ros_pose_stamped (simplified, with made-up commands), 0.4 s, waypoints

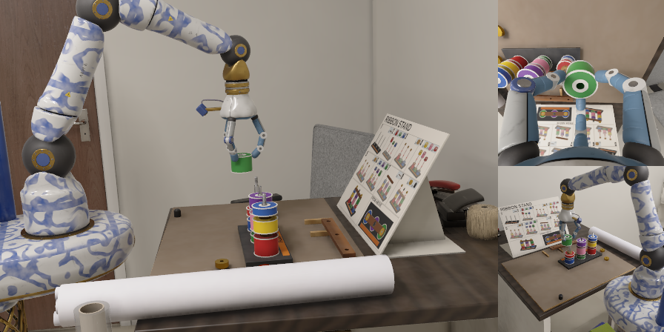R 508 -4 208, 0 1 -100, 72 70 1, 50, tips 0 -34 146, 28 16 146, -28 16 146. Base. Camera 68 -1286 449, 33 92 -20, 94 -35 -5
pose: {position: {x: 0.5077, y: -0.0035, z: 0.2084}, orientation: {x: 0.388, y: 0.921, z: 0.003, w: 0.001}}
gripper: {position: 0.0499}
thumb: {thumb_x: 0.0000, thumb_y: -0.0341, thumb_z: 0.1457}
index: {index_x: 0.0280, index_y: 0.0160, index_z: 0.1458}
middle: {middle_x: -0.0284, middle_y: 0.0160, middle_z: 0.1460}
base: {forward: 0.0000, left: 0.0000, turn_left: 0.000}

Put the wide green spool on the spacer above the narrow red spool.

pose: {position: {x: 0.5237, y: -0.0534, z: 0.2132}, orientation: {x: 0.389, y: 0.921, z: -0.002, w: -0.001}}
gripper: {position: 0.0354}
thumb: {thumb_x: 0.0000, thumb_y: -0.0246, thumb_z: 0.1427}
index: {index_x: 0.0143, index_y: 0.0090, index_z: 0.1411}
middle: {middle_x: -0.0145, middle_y: 0.0089, middle_z: 0.1410}
base: {forward: 0.0008, left: 0.0002, turn_left: 0.000}
